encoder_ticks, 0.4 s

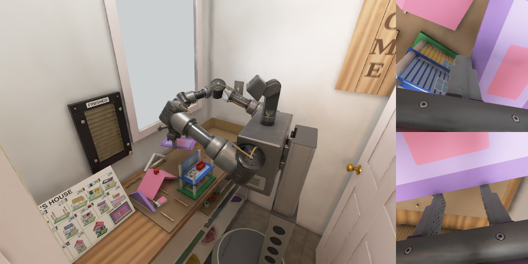R joints 113 3 -121 69 -72 31 50, 613 -102 256, 0 -2 -100, 97 26 0, 49. L joints 113 -1 -116 75 -71 29 1, 575 42 254, 0 2 -100, 27 -96 -1, 0. Torso joints 761. Base. Camera -79 851 924, 45 -76 -48, -86 -50 -1
3334,2079,676,2837,1233,2404,2621,49,3337,2035,730,2903,1236,2376,2062,0,761,0,0,2048

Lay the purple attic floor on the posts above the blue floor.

3367,2074,673,2906,1280,2415,2543,48,3370,2093,774,3085,1263,2340,2352,0,762,0,0,2048
